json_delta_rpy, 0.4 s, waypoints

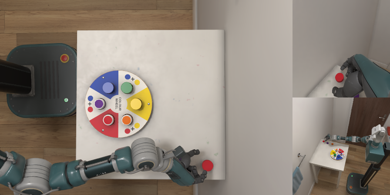R 727 -353 86, 66 21 -72, 30 -95 -1, 34, tips 15 13 124, 15 80 125, 6 44 74, -10 40 66, -21 39 59. Camera 589 -172 1052, -2 3 -100, 100 -4 -3

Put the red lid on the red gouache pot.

{"arm": {"position": {"x": 32.4, "y": -27.7, "z": -46.0}, "rotation": {"roll": 0.3, "pitch": -0.2, "yaw": -1.4}, "grip": 0.35, "thumb": {"thumb_x": -0.1, "thumb_y": 0.1, "thumb_z": 0.0}, "index": {"index_x": 0.0, "index_y": 0.2, "index_z": 0.0}, "middle": {"middle_x": 0.0, "middle_y": 0.0, "middle_z": 0.1}, "ring": {"ring_x": 0.0, "ring_y": 0.1, "ring_z": 0.0}, "little": {"little_x": 0.3, "little_y": 0.0, "little_z": -0.4}}}
